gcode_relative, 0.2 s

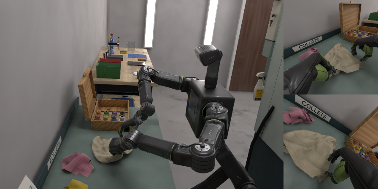R 453 23 52, -2 1 -100, 93 -37 -2, 34, tips 15 22 124, 24 71 125, 7 72 125, -10 40 66, -22 39 59. L 483 194 85, -21 -49 -85, -91 42 -1, 0, tips 14 -45 124, 24 -45 124, 5 -51 125, -10 -43 56, -22 -42 51. Base. Camera 484 1286 792, -7 -93 -35, -100 5 7

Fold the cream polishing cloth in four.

T1 G91 G1 X-0.1 Y6.0 Z-5.4 A-0.6 B0.3 C-0.4 S34.6
T2 G91 G1 X0.8 Y2.4 Z1.0 A-0.9 B0.6 C0.6 S0.0
